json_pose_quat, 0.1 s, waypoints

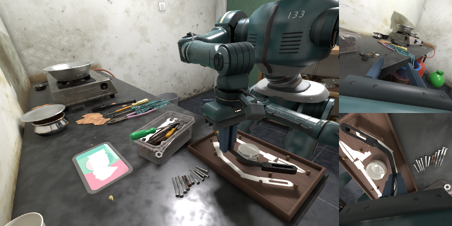R 495 99 55, 1 -1 -100, 97 -23 1, 9. L 306 -143 31, 61 -79 0, -79 -61 1, 62. Base. Camera 803 306 330, -52 -74 -44, -79 61 -9
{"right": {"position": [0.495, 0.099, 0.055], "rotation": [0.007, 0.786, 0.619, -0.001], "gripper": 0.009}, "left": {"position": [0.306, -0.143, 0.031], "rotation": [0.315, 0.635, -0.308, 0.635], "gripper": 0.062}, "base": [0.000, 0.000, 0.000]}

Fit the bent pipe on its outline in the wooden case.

{"right": {"position": [0.494, 0.100, 0.050], "rotation": [0.006, 0.786, 0.618, -0.001], "gripper": 0.000}, "left": {"position": [0.307, -0.143, 0.030], "rotation": [0.313, 0.636, -0.307, 0.634]}}
